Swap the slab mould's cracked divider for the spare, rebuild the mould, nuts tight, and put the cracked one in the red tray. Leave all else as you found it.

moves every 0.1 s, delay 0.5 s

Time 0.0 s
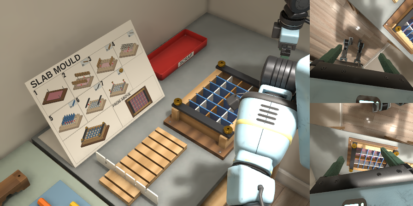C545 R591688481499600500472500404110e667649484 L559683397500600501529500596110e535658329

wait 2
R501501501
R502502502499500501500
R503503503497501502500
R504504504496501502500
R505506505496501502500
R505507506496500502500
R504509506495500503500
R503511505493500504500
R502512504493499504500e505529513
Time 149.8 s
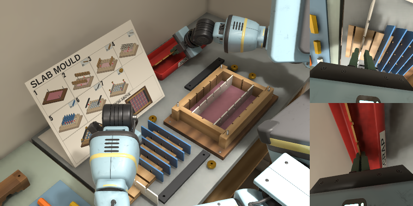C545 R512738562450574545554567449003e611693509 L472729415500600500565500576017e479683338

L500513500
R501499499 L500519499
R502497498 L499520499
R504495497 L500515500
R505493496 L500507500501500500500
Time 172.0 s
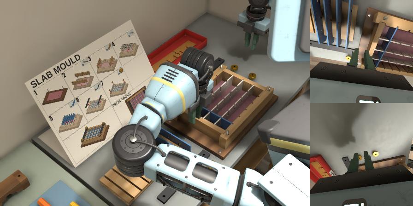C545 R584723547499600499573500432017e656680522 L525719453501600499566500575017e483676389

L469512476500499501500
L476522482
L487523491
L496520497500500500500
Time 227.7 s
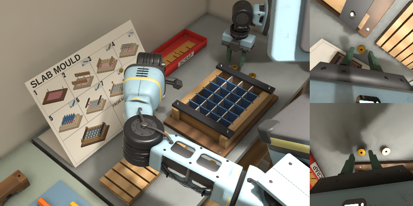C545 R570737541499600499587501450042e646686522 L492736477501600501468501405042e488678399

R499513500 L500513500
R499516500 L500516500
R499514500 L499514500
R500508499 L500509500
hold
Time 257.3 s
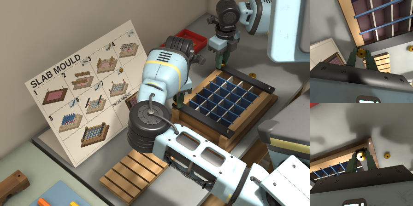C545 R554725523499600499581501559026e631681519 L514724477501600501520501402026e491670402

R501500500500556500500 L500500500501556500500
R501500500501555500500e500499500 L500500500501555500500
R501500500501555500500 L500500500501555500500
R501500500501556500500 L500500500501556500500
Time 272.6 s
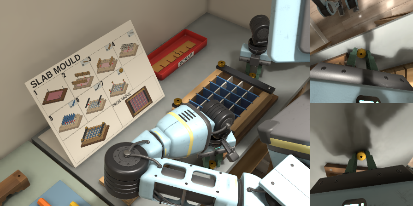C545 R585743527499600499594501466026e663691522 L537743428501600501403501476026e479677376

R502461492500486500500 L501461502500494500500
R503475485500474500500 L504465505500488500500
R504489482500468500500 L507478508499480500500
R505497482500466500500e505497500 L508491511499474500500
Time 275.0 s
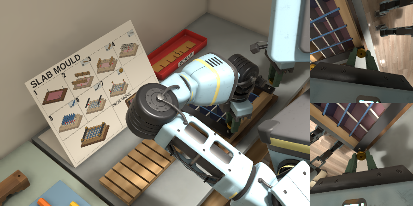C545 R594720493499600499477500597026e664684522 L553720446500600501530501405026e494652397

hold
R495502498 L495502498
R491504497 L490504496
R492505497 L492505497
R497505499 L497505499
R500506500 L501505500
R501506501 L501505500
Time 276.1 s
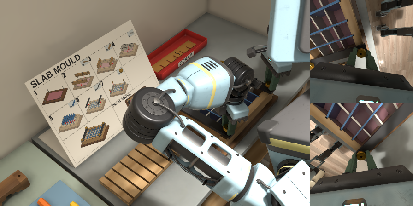C545 R591722492499600499475500597026e660685522 L550722445500600501531501405026e492653395

R500502500500503500500 L500501500500504500500
R500502500500522500500 L500501500500523500500
R500502500500543500500e501496500 L500501500500543500500
R500502500500553500500 L500501500500553500500
R500502500500556500500 L500501500500556500500e497509501
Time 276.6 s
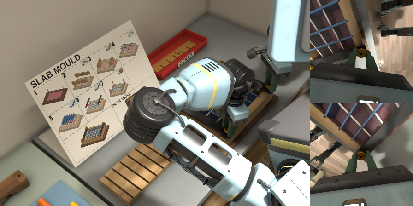C545 R591724492499600500475500597026e661685522 L550723445500600501531501405026e492654395

R500502500500557500500 L500501500500557500500
R500502500500556500500e501496500 L500501500500556500500
R500502501500556500500 L500501500500556500500
R500502501500557500500 L500501500500556500500
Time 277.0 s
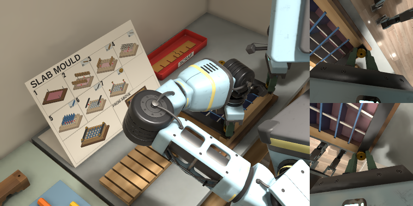C545 R591724492499600500516501599026e661685522 L550723445500600501489501401026e492656396

R500502501500557500500 L500501500500556500500e498508501
R500502501500557500500 L500501500500557500500
R500502501500556500500e502496500 L500501500500556500500
R500502501500556500500 L500501500500556500500
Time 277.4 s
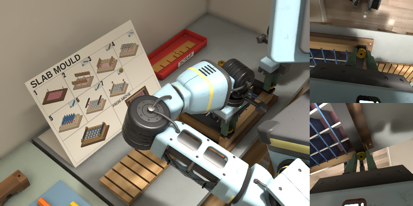C545 R591724491499600499583501555026e661683522 L550723445500600501419500441026e490660396

R501502501500557500500 L500501500500556500500e498510501
R501502501500557500500 L500501500500556500500
R501502501500557500500e500496499 L500501500500555500500e498507502
R501502501500556500500 L500501500500555500500
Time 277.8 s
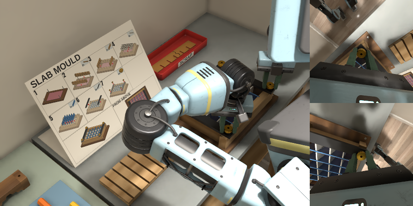C545 R591724491499600499599501486026e661683522 L550723445500600501400500510026e489664397

R501502501500556500500 L500501500500556500500
R501502500500556499500e500496500 L500501500500556500500e499507500
R501502500500557499500 L501501500500556500500
R501502500500557500500 L501501500500556500500
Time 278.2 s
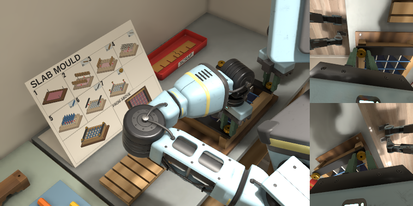C545 R591724492499600499547500412026e662681522 L550723445500600501449499586026e489669398

R501502500500557500500 L501501500500556499500e499506500
R501502500500556499500 L500501500500555500500
R501502500500557499500e501495500 L500501500500556500500
R501502500500557500500 L500501500500556500500
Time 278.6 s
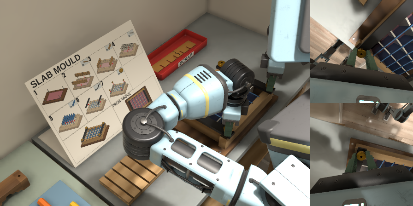C545 R591724492499600499467499406026e662680522 L550724445500600501529499596026e488672398

R501502500500557500500 L500501500500556500500
R501502500500556500500e499496499 L500501500500555500500
R500502500500555500500 L500501500500555500500e500506501
R500502500500551500500 L500501500500552500500
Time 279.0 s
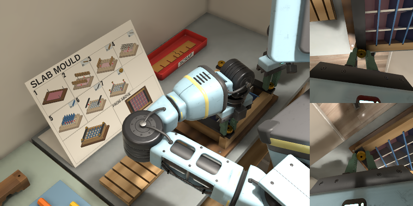C545 R591724492499600499408499461026e662679522 L550724446500600501590500544026e488674398

R500502500500532500500 L500501500500533500500
R500502500500513500500
hold
hold
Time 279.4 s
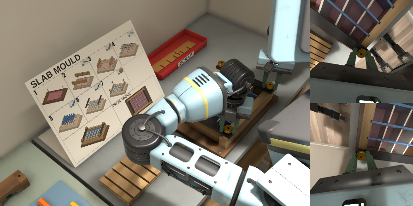C545 R591724492499600500409499542026e663677522 L550724446500600501593500463026e488678399

R500502500500500500510 L500501500500500500510
R500502500500500500507 L500501500500500500507
L500501500
hold
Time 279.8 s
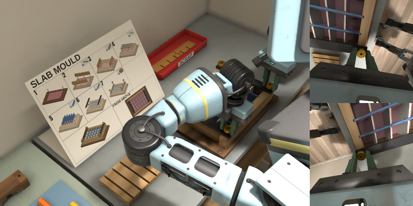C545 R591724492499600500432499573026e663676522 L550724445500600501572501430026e488679399

R500499500500496500500 L500500500500496500500
R500499500500478500500 L500500500500477500500e500494499
R500500500500458500500 L500500500500457500500
R500501500500447500500 L500499500500447500500
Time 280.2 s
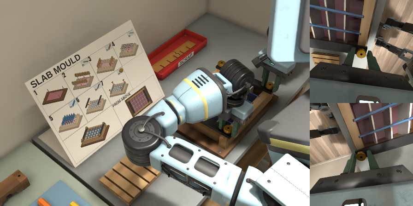C545 R591724492499600500432500573033e663676522 L550724445500600501572500430033e488680399

R500501500500445499500e500503501 L500500500499445500500
R500499500500445500500 L500500500500445500500
R500499500500444500500 L500500500500445500500e499493498
R500500500500444500500e499502500 L500500500500444500500
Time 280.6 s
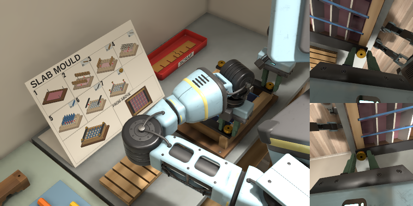C545 R591724492499600500417499556033e663676522 L550724445500600501586501448033e488679399

R500500500500444499500 L500500500500444500500
R500500500500445500500 L500499500500445500500
R500501500500444500500 L500500500500444500500e500491498
R500500500500444500500 L500500500500444500500
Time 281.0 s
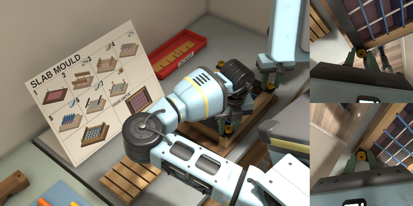C545 R591724492499600499401499488033e663678522 L550724445500600500599500517033e488677399

R500500500500445500500 L500500500500445500500
R500501500500444499500e498501500 L500500500500444500500
R500500500500444499500 L499500500500444500500
R500499500500444500500 L500500500500444500500e501490498
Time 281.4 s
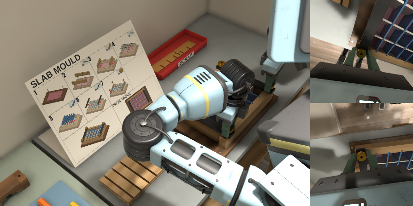C545 R591724492499600499451499413033e662679522 L550724445500600500545500589033e488674398

R500500500500444500500 L500500500500444500500
R500500500500445500500 L500500500500444500500
R500500500500444500500e500501500 L500500500500444500500
R500500500500444500500 L500500500500444500500
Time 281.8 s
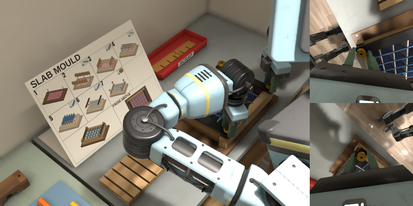C545 R591724492499600500521500402033e662681522 L550724445500600500475500597033e489670398

R500500500500444500500 L500500500500444500500e503489499
R500500500500445500500 L500500500500445500500
R500500500500445500500 L500499500500445500500
R500500500500444500500e499501500 L500499500500445500500e503488499
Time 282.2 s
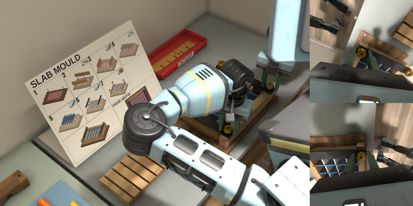C545 R591724492499600500591501458033e661682522 L550724445500600501407500537033e489667397

R500500500500444500500 L500500500499444500500
R500500500500444500500 L500500500499444500500
R500500500500444500500e500501500 L500500500500445500500
R500500500500445500500 L500500500500445500500
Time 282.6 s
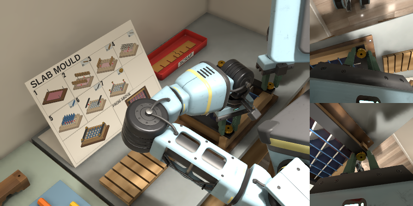C545 R591724492499600500592501539033e661683522 L550724445500600501410501456033e490663396

R500500500500450500500 L500500499500449500500e505488499
R500500500500469499500 L500500500500468500500
R500500500500489500500
R500500500500498500500
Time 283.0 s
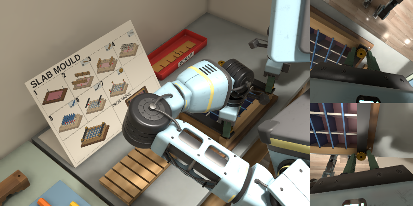C545 R591724492499600500543501590033e661685522 L550724445500600500462500408033e491658396

R500500500 L500500500500500500500
hold
hold
R500500500500500500467 L500500500500500500467
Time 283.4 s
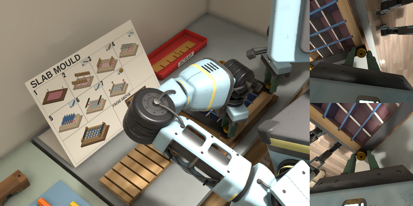C545 R591724492499600500475500597033e661685522 L550724445500600501530501404033e492654395

hold
hold
hold
R500500500500504500500 L500500500500504500500
R500500500500523500500 L500500500500523500500
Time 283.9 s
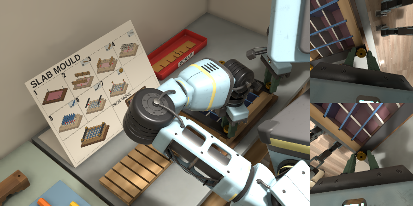C545 R591724492499600500475500597033e661685522 L550724445500600501530501405033e492654395

R500500500500543500500 L500500500500543500500
R500500500500552500500e501496500 L500500500500553500500e497508501
R500500500500554500500 L500500500500555500500
R500500500500556500500 L500500500500556500500
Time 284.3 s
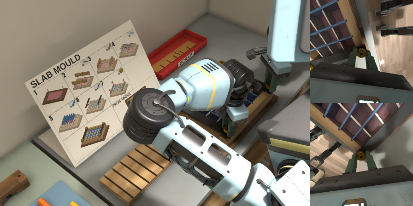C545 R591724492499600500475500597026e661685522 L550724445500600501530501405026e492654395

R500500500501556500500e500496500 L500500500500555500500
R500500500501556500500 L500500500500556500500
R500500500500555500500 L500500500500555500500
R500500500500556500500e501496500 L500500500500555500500e498508501
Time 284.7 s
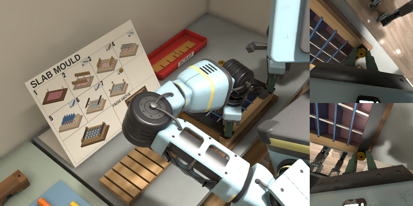C545 R591724492499600499527501596026e661685522 L550724445500600501477501403026e491657396

R500500501501556500500 L500500500500556500500
R500500501500555500500 L500500500500556500500
R500500501500556500500 L500500500500556500500e498509501
R500500501501556500500 L500500500500555500500
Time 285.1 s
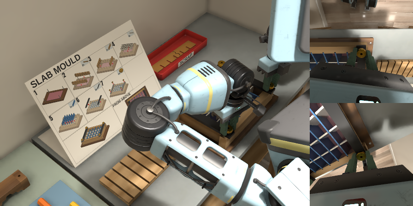C545 R591724492499600499589501545026e661683522 L550724446500600500413500451026e490662397

R501500500501556500500e501494500 L500500500500555500500e497505500
R501500500500555500500 L500500500500556499500
R501500500500555500500 L500500500500556499500
R501500500500556500500 L500500500500556500500
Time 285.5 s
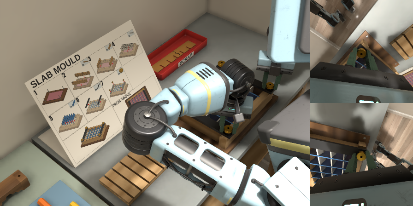C545 R591724492499600499594501465026e662682522 L550724446500600500405500531026e489666397

R501500500500556500500e501495500 L500500500500555500500e500507500
R501500500500556500500 L500500500500555500500
R501500500500555500500 L500500500500556500500e499504500
R501500500500556500500 L500500500500556500500
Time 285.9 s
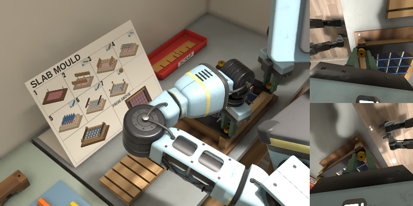C545 R591724492499600499537500407026e662681522 L550724445500600500459500591026e489669398

R501500500500555500500e500494499 L500500500500555500500
R501500500500556500500 L500500500500556500500
R501500500500555500500 L500500500500556500500
R501500500500556500500 L500500500500556500500
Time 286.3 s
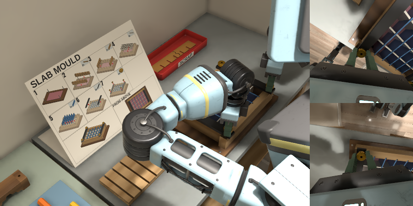C545 R591724492499600499456499410026e662679522 L550724445500600500539500592026e488673398

R500500500500556500500e499495499 L500500500500556500500e499505500
R500500500500555500500 L500500500500556500500
R500500500500550500500 L500500500500551500500
R500500500500532500500 L500500500500532500500
